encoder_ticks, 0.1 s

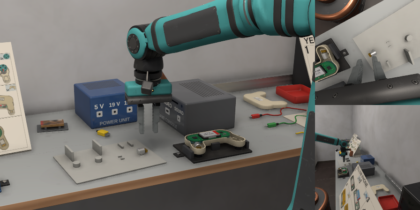R joints -16 -10 118 0 71 26, 525 129 78, 0 0 -100, 18 98 0, 24. Camera -591 572 542, 87 -37 -32, -39 -92 1
1870,1939,3392,2045,2859,2343,24

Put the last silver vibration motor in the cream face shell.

1857,1951,3393,2045,2846,2228,24
